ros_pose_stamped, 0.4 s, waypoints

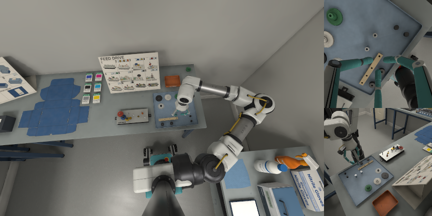R 392 -166 905, 0 1 -100, -100 -1 0, 27, tips 0 -20 200, 18 10 200, -17 10 199. Base. Camera 107 -14 1789, 36 -4 -93, -12 -99 0
pose: {position: {x: 0.3923, y: -0.1657, z: 0.9046}, orientation: {x: -0.711, y: 0.703, z: 0.003, w: 0.003}}
gripper: {position: 0.0272}
thumb: {thumb_x: 0.0000, thumb_y: -0.0198, thumb_z: 0.1995}
index: {index_x: 0.0178, index_y: 0.0102, index_z: 0.1997}
middle: {middle_x: -0.0169, middle_y: 0.0101, middle_z: 0.1994}
base: {forward: 0.0000, left: 0.0000, turn_left: 0.000}

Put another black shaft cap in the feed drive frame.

pose: {position: {x: 0.3857, y: -0.2618, z: 0.8689}, orientation: {x: -0.711, y: 0.703, z: 0.002, w: 0.000}}
gripper: {position: 0.0270}
thumb: {thumb_x: 0.0000, thumb_y: -0.0202, thumb_z: 0.1995}
index: {index_x: 0.0180, index_y: 0.0108, index_z: 0.1998}
middle: {middle_x: -0.0176, middle_y: 0.0096, middle_z: 0.1992}
base: {forward: 0.0000, left: 0.0001, turn_left: 0.000}
